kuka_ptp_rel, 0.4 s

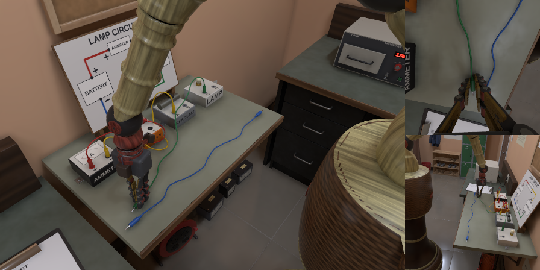R joints -25 49 25 80 9 25 -89, 581 279 20, -3 6 -100, -96 -28 1, 12. Torso joints 377. Base. Camera 112 548 710, 48 -57 -66, -76 -64 0

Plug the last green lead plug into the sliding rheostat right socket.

PTP_REL {A1 0.07, A2 -0.69, A3 -0.01, A4 0.49, A5 -0.03, A6 0.19, A7 -0.03}
GRIP(0.5)
